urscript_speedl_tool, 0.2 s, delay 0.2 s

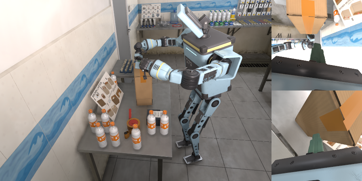R -15 794 1609, 2 79 -61, -35 -57 -74, 0. L -4 613 1232, -18 48 86, -97 -24 -7, 0. Base. Camera 1044, -4 56 83, 100 7 0

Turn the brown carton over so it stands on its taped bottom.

speedl(in_tool([-0.006, -0.070, 0.081, -0.05, 0.02, -0.15]), a=5) # right
rq_move(254) # right
speedl(in_tool([0.111, -0.013, 0.076, 0.02, 0.24, -1.22]), a=5) # left
rq_move(255) # left
set_base([0.000, 0.000, 0.00])
